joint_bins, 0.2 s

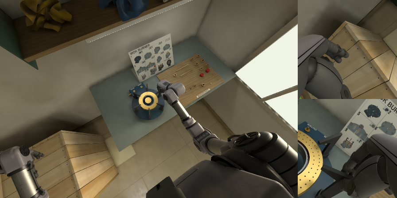R joints -3 9 101 12 -57 -3, 481 -305 159, 7 3 -100, 99 7 7, 2, tips 15 37 124, 21 54 125, 5 54 126, -12 43 55, -28 40 51. L joints 12 37 99 23 -105 0, 410 524 292, -54 21 -81, -84 -13 52, 96, tips 15 12 123, 26 -105 124, 5 -106 125, -16 -106 122, -40 -102 103. Torso joints 786. Base. Camera 208 -29 943, 31 -19 -93, -53 -85 0

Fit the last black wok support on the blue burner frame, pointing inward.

128 128 125 128 131 127 0 128 128 128 128 128 128 128 128 128 128 128 128 128 128 128 128 128 128 128 128 128 255 128 128 128 128 128 128 128 128 128 128 128 128 128 128 128 128 128 128 128
